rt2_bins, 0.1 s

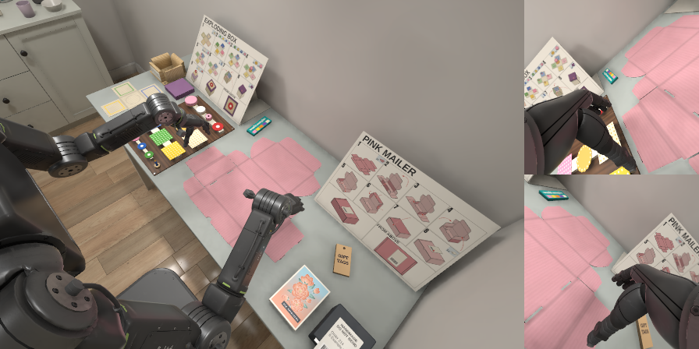R 546 -203 125, -5 0 -100, 100 0 -5, 81, tips 13 -10 103, 18 89 104, 3 90 105, -11 90 102, -24 88 86. L 546 213 122, -6 0 -100, -100 0 6, 81, tips 13 10 103, 18 -89 104, 3 -90 105, -11 -90 102, -24 -88 86. Base. Camera 216 -388 858, 43 37 -82, 70 -71 5

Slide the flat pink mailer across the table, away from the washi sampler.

0 128 128 128 128 128 128 0 128 128 128 128 128 128 128 128 128 128 128 128 128 128 128 128 128 128 128 128 128 0 128 128 128 128 128 128 128 128 128 128 128 128 128 128 128 134 129 124
